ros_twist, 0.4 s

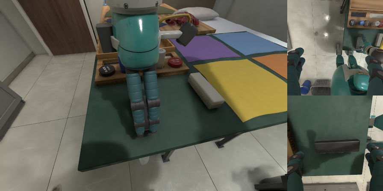R 339 -38 870, 1 0 -100, -100 0 -1, 126, tips 0 -75 146, 12 74 146, -12 74 147. L 399 182 1255, 0 0 -100, 0 -100 0, 126, tips 0 75 145, 12 -74 147, -12 -74 147. Base. Head -12 48. Camera 185 -16 1041, 65 -14 -74, -21 -98 0

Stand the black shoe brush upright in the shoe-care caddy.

right_twist: {linear: {x: -0.009, y: 0.005, z: -0.027}, angular: {x: 0.00, y: 0.00, z: 0.00}}
right_gripper: {position: 0.126}
right_thumb: {thumb_x: 0.000, thumb_y: 0.000, thumb_z: 0.000}
right_index: {index_x: 0.000, index_y: 0.000, index_z: 0.000}
right_middle: {middle_x: 0.000, middle_y: 0.000, middle_z: 0.000}
left_twist: {linear: {x: 0.000, y: 0.000, z: 0.000}, angular: {x: 0.00, y: 0.00, z: 0.00}}
left_gripper: {position: 0.126}
left_thumb: {thumb_x: 0.000, thumb_y: 0.000, thumb_z: 0.000}
left_index: {index_x: 0.000, index_y: 0.000, index_z: 0.000}
left_middle: {middle_x: 0.000, middle_y: 0.000, middle_z: 0.000}
cmd_vel: {linear: {x: 0.000, y: 0.000}, angular: {z: 0.000}}
head: {pan: 0.00, tilt: 0.00}
